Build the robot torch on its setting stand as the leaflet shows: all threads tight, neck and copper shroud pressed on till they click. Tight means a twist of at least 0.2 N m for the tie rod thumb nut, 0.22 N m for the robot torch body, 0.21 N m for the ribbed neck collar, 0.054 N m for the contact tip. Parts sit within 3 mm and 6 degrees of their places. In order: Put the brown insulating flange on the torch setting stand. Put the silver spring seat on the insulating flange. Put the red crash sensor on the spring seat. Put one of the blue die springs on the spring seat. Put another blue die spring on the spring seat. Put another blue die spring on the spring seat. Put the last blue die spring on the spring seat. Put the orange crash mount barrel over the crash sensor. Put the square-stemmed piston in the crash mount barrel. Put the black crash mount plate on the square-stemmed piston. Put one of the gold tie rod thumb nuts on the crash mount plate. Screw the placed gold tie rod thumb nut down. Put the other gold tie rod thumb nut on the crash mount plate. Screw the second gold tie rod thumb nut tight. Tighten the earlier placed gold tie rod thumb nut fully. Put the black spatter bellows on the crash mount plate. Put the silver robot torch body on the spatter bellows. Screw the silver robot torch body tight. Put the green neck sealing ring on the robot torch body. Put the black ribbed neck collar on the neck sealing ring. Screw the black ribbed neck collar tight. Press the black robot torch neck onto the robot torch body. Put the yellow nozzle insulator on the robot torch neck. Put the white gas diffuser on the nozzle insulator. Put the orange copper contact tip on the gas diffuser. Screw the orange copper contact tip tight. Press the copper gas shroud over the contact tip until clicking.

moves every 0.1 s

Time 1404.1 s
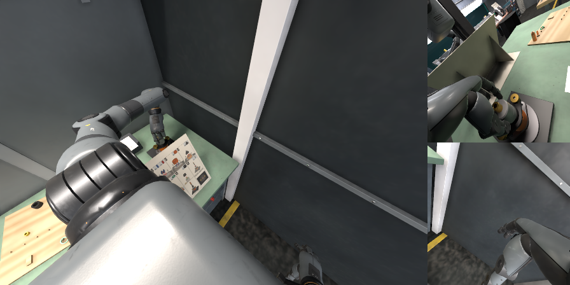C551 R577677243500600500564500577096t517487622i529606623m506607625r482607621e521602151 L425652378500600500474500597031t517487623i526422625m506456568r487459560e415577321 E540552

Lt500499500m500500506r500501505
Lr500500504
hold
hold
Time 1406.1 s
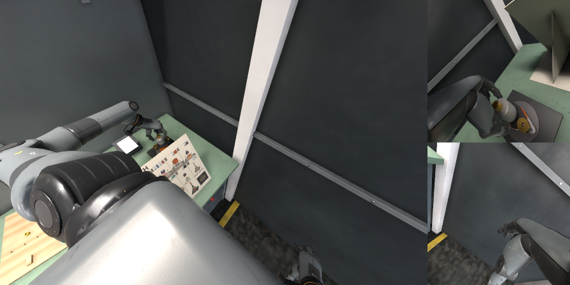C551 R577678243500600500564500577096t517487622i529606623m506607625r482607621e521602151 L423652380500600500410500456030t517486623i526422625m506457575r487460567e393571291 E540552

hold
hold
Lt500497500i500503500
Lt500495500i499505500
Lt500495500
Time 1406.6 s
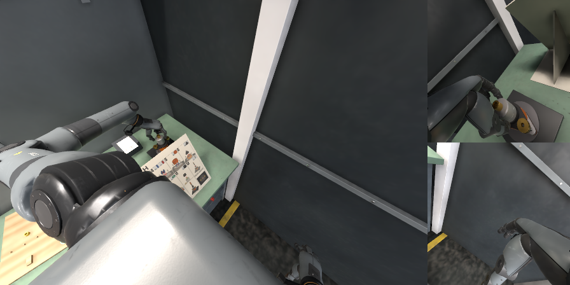C551 R577678243500600500564500577096t517487622i529606623m506607625r482607621e521602151 L424652379500600500410500456027t517484624i526425625m506457575r487460567e393571290 E540552

Lt500496500i500502500
Lt500496500i500499500
L500500499t501500500i500502500
Lt501488498i499515497m500500498r500500499
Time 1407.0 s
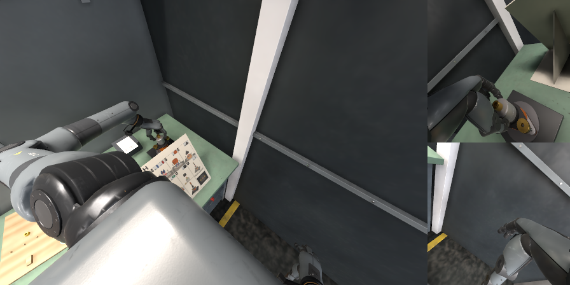C551 R577678243500600500564500577096t517487622i529606623m506607625r482607621e521602151 L424652379500600500410500456023t517481624i526425625m506457575r487460567e393571290 E540552

Lt502476494i498527492m500500497r500500497
Lt502471491i497530489m500500497
Lt503470491i497530489m500500497r500500497
Lt505468489i497532487m500500497r500500497
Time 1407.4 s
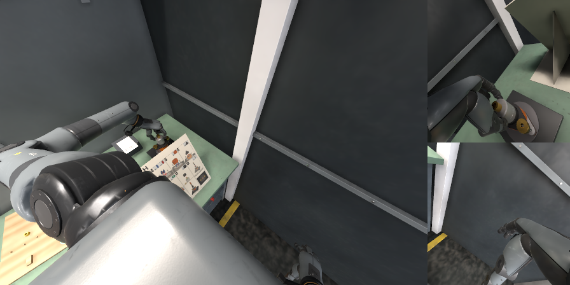C551 R577678243500600500564500577096t517487622i529606623m506607625r482607621e521602151 L424652379500600500410500456020t514478623i526428625m506456571r487459563e393571290 E540552

Lm500500497r500500497
Lm500500497r500500497
L500500501501501501500m500500497r500500497
L500500501500505501500
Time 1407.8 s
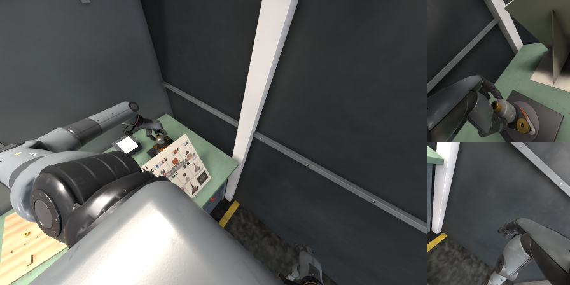C551 R577678243500600500564500577096t517487622i529606623m506607625r482607621e521602151 L424652379500600500409500458019t515478623i526428625m506456567r487459559e393571290 E540552

L500500501500510500500m500500497r500499498
L500500501500512500500
L500500501500512500500
L500500500500512500500t506469490m500499499r500499499
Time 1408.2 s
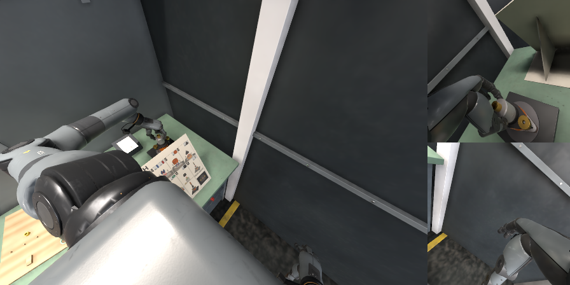C551 R577678243500600500564500577096t517487622i529606623m506607625r482607621e521602151 L424652379500600500404500473020t515478623i526428625m506456565r487458558e395573293 E540552

L500500500500512501500
L500500500499512501500
L500500500499512500500
L501500500500512500500
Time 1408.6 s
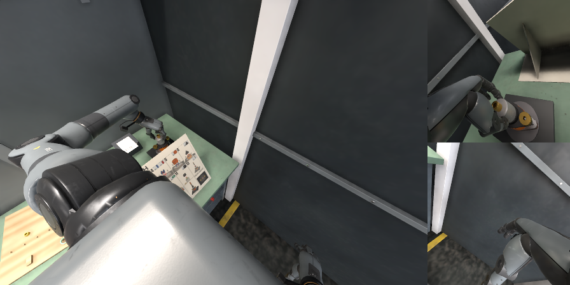C551 R577678243500600500564500577096t517487622i529606623m506607625r482607621e521602150 L424652379500600500400500491020t517478623i526428625m506455564r486458557e397574297 E540552

L501500500500511500500
L500500500500509500500
L500500499500506500500
L500500499500505500500
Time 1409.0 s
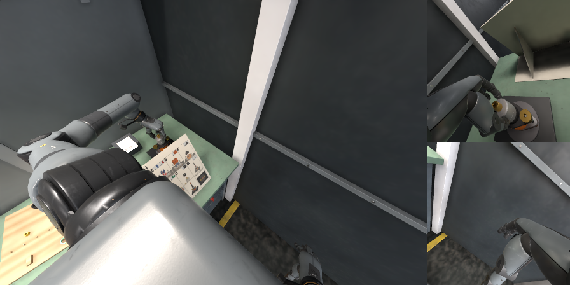C551 R577678243500600500564500577096t517487622i529606623m506607625r482607621e521602150 L424652379500600500400500502020t518479623i526428625m506455564r486458557e399575300 E540552

L500500499500505500500
L500500500500499500500
hold
hold
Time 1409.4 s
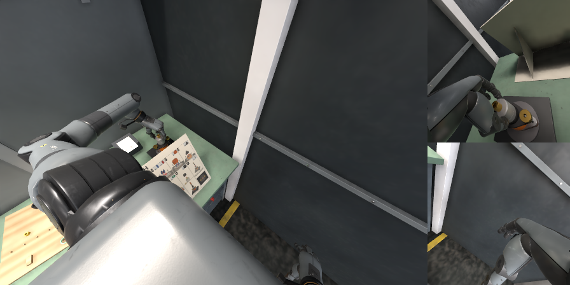C551 R577678243500600500564500577096t517487622i529606623m506607625r482607621e521602151 L424652380500600501400500501020t517478623i526428625m506455564r486458557e399575301 E540552

hold
hold
L500500500500504500500
L500500500500507500500
L500500500500508500500
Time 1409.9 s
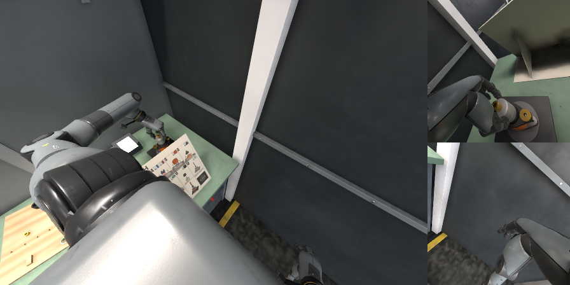C551 R577678243500600500564500577096t517487622i529606623m506607625r482607621e521602151 L424652380500600501400500506020t518479623i526428625m506455564r486458557e400575302 E540552

L500500499500509500500
L500500499500508500500
L500500499500506500500
hold
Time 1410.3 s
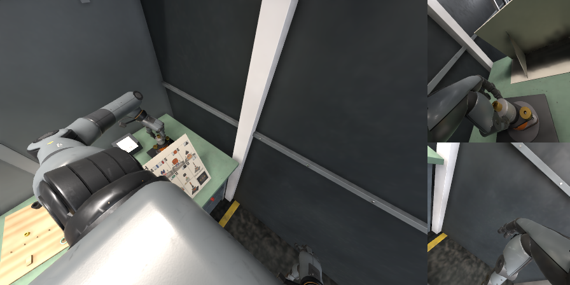C551 R577678243500600500564500577096t517487622i529606623m506607625r482607621e521602150 L424652379500600501401500516020t519479623i526428625m506455564r486458557e401576304 E540552

hold
Lt501475493i498525492
L500500500t500491498i499509498
Lt500501500i500499500
Lt500501500i500499500
Lt500502500i500499500
Lt500502500i500499500
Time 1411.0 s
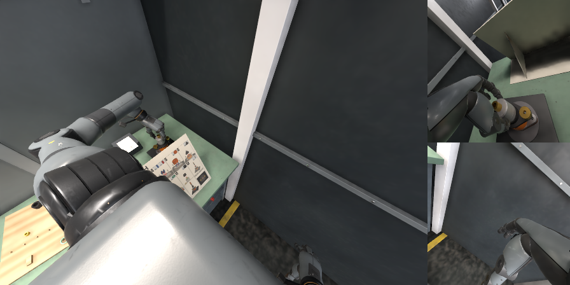C551 R577678243500600500564500577096t517487622i529606623m506607625r482607621e521602151 L424652379500600501401500517024t518481623i526426625m506455564r486458557e401576304 E540552

Lt500507500i501495500m500500502r500501501
Lt499505500i500494500m500501505r500501505
Lt499503500i500497500m500501507r500502506
Lt499500500i500501500m500501507r500501506
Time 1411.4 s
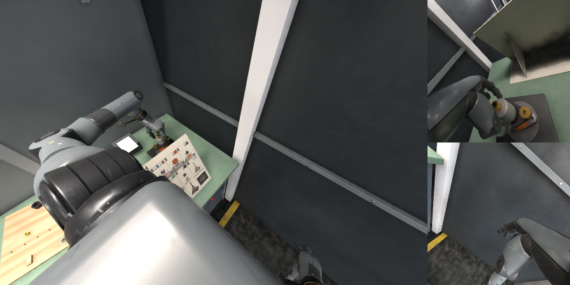C551 R577678243500600500564500577096t517487622i529606623m506607625r482607621e521602151 L424652379500600501401500517031t518486623i527420625m506456569r487459561e401576304 E540552

Lm500500505r500501505
Li500501500m500500503
Lm500499502r500500502
hold
hold
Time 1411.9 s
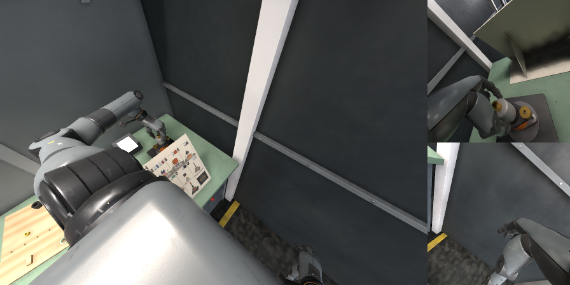C551 R577678243500600500564500577096t517487622i529606623m506607625r482607621e521602151 L424652379500600501401500517031t517486623i526422625m506456574r487460566e401576304 E540552

L500494500
L500487500
L500481499
L500478499
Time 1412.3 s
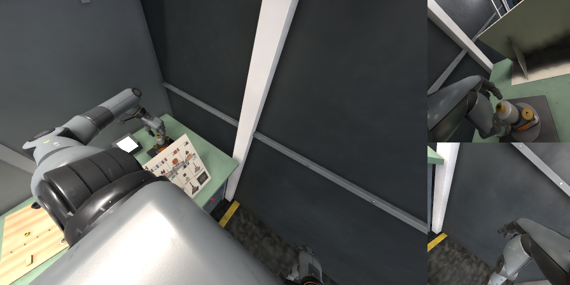C551 R577678243500600500564500577096t517487622i529606623m506607625r482607621e521602150 L424647379500600501401500517031t517486623i526422625m506456575r487460566e400574303 E540552

L500479500
L500482500
L501486500e497491501
L501489500e497490501
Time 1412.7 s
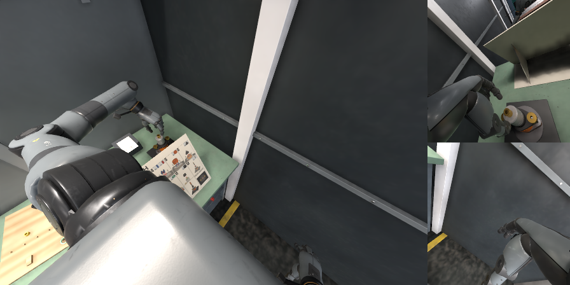C551 R577678243500600500564500577096t517487622i529606623m506607625r482607621e521602151 L424639379500600501401500517031t517486623i526422625m506456575r487460566e398570302 E540552

L500494500e499497501
hold
hold
hold
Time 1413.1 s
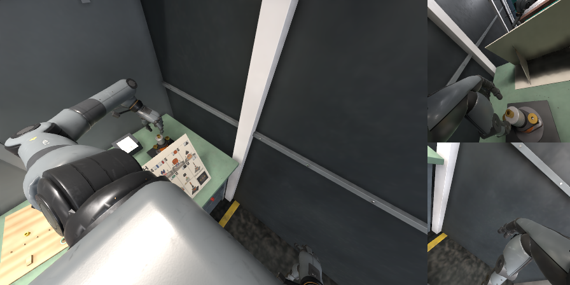C551 R577678243500600500564500577096t517487622i529606623m506607625r482607621e521602151 L424638379500600501401500517031t517486623i526422625m506456575r487460566e398569302 E540552

B498500500
B492500500
B483500500
B474500500
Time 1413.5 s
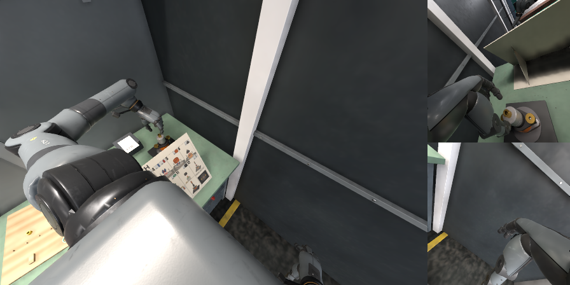C551 R576678242500600500564500577096t517487622i529606623m506607625r482607621e520602149 L424638379500600500401500517031t517486623i526422625m506456575r487460566e397569301 E540552

B465500501
B458500501
B451500501
B445500501
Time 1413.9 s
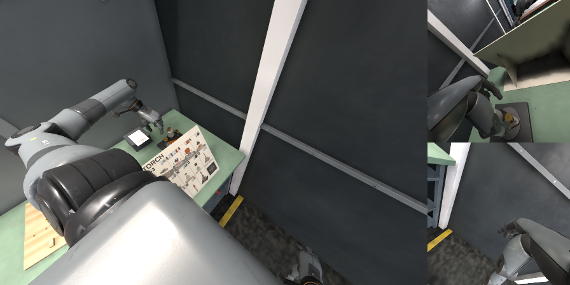C551 R577678243500600500564500577096t517487622i529606623m506607625r482607621e521602150 L424638379500600500401500517031t517486623i526422625m506456575r487460566e397569302 E540552

B440500500
B435500500
B433500500
B431500501
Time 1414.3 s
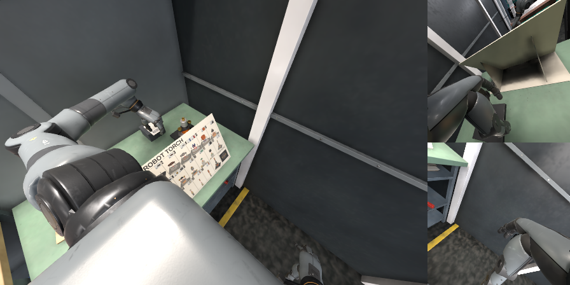C551 R577678243500600500564500577096t517487622i529606623m506607625r482607621e521602150 L424638379500600501401500517031t517486623i526422625m506456575r487460566e397569302 E540552

B431500501
B432500501
B433500500
B437500500
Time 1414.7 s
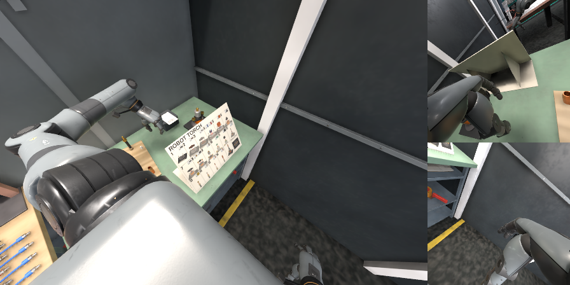C551 R577678243500600500564500577096t517487622i529606623m506607625r482607621e521602151 L424638379500600501401500517031t517486623i526422625m506456575r487460566e398569302 E540552

B442500500
B446500500
B453500500
L501500501 B461500500
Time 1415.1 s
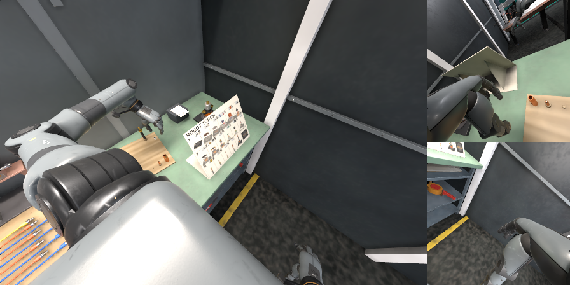C551 R577677243500600500564499577096t517487622i529606623m506607625r482607621e521602151 L424638380500600501401500517031t517486623i526422625m506456575r487460566e398569303 E540552

B468500500
B476500500
B485500500
hold
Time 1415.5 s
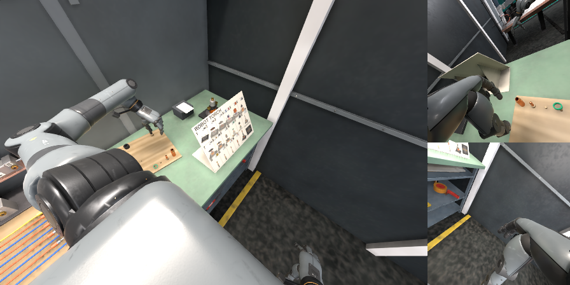C551 R577677243501600501564499577096t517487622i529606623m506607625r482607621e521602151 L424638380500600501401500517031t517486623i526422625m506456575r487460566e398569303 E540552

hold
hold
hold
hold
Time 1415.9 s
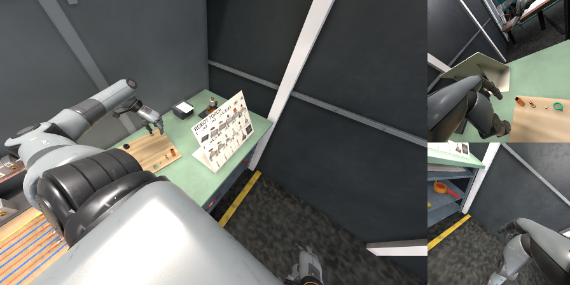C551 R577678243500600500564500577096t517487622i529606623m506607625r482607621e520602150 L424638379500600501401500517031t517486623i526422625m506456575r487460566e397569301 E540552

hold
L499507492498510501500t500495500i500505500
L498516485495522503500
L497523480493529505500
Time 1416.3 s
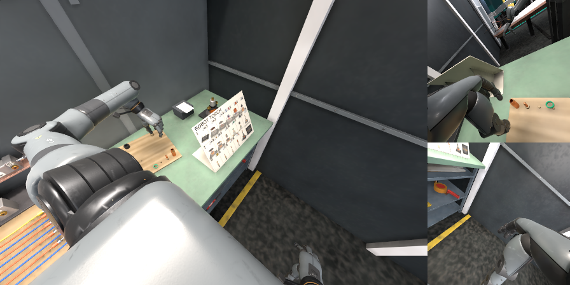C551 R577678243500600500564500577096t517487622i529606623m506607625r482607621e521602151 L424641376498600498405499532026t517483623i526426625m506456575r487460566e399570305 E540552

L497526477492533506500t500497500i500503500
L497527474493536507500t500487498i499513497m500500498r500500498
L497527473494537509500t500499500i500502500m500501500r500500501
L497528472495536510500i500496501m500500501r500500501
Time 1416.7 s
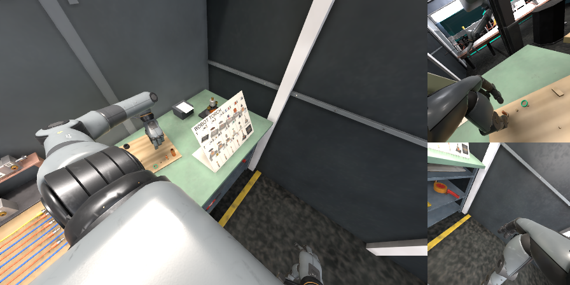C551 R577678243500600500564500577096t517487622i529606623m506607625r482607621e521602150 L422653365484598492435496576013t517475623i525434623m506456574r487460566e404573310 E540552

L497528473496535510500m500500501
L497528474498533509500
L498526477499530508500
L498522481500523506500
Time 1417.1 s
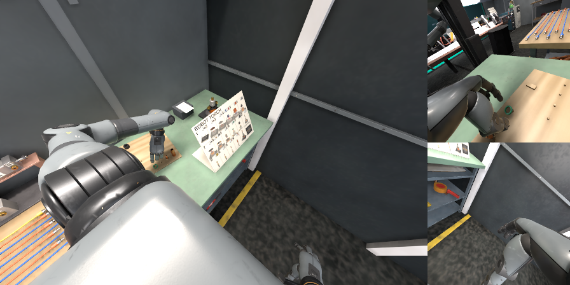C551 R577678243500600500564500577096t517487622i529606623m506607625r482607621e521602151 L420665354469595500481493598022t517480623i526427625m506456575r487460567e404576309 E540552

L499518487500516504500
L499510493500508503500
hold
L500500500
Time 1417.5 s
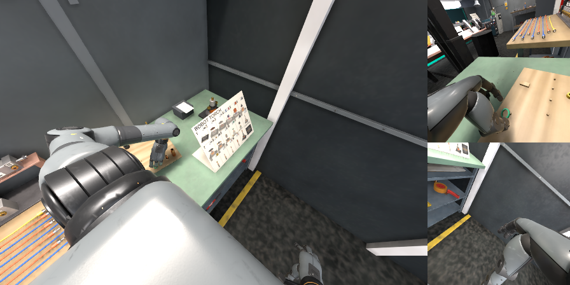C551 R577678243500600500564500577096t517487622i529606623m506607625r482607621e521602151 L419670350465593506496493600022t517480623i526427625m506456575r487460567e404577308 E540552

hold
hold
L500508498500502500500i500501500
L499516497500505500500
L499517497500505500500
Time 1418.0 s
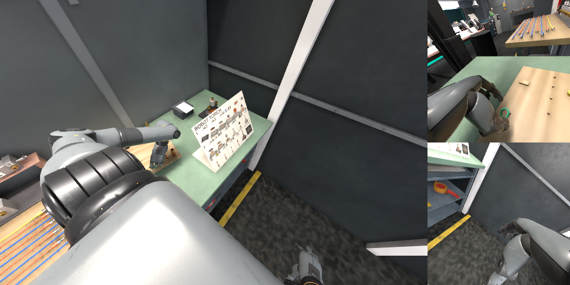C551 R577678243500600500564500577096t517487622i529606623m506607625r482607621e521602151 L419674350465593506500493600022t517480623i526428625m506456575r487460567e405579308 E540552

L499514498500504500500t500499500
L499510498500503500500
L500507499
L500504500501500500500
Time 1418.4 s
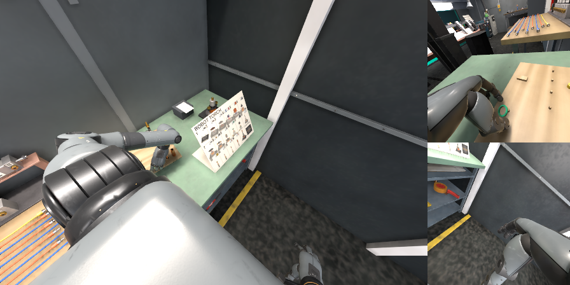C551 R577678243500600500564500577096t517487622i529606623m506607625r482607621e521602151 L419679349465593508504493600021t517479623i526428625m506456575r487460567e407581308 E540552

L500501500
hold
hold
L500500500
L500501500
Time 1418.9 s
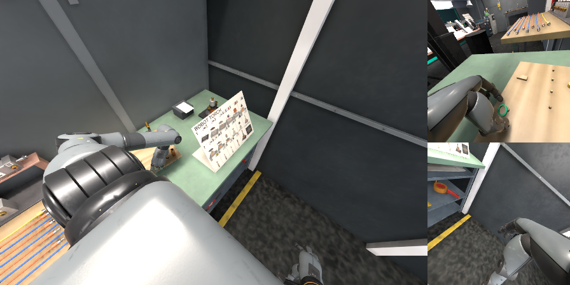C551 R577678243500600500564500577096t517487622i529606623m506607625r482607621e521602151 L418679349465593508504492600021t517479623i526428625m506456575r487460567e407582308 E540552

L500502500
L500502500
L500502500
L500502500
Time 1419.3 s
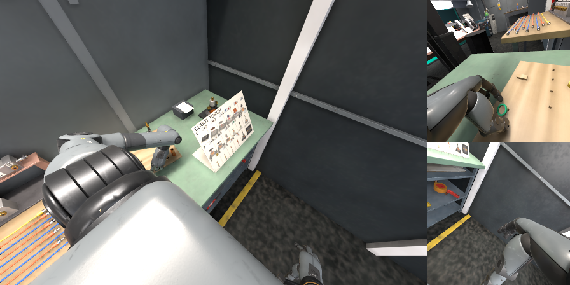C551 R577678243500600500564500577096t517487622i529606623m506607625r482607621e521602151 L418680349465593508504492600021t517479623i526428625m506456575r487460567e407582308 E540552

L500500500
hold
L500500500
hold
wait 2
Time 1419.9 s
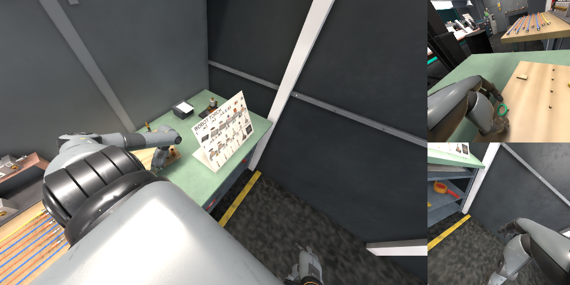C551 R577678243500600500564500577096t517487622i529606623m506607625r482607621e521602151 L418680349465593508504492600021t517479623i526428625m506456575r487460567e407582308 E540552

L500500500498500501500i500501499
L501501501496500501500t500494499i500507498m500500499r500500499
Lt500499500i500502500m500500501r500500499
Lt500494499i500505499m500500499
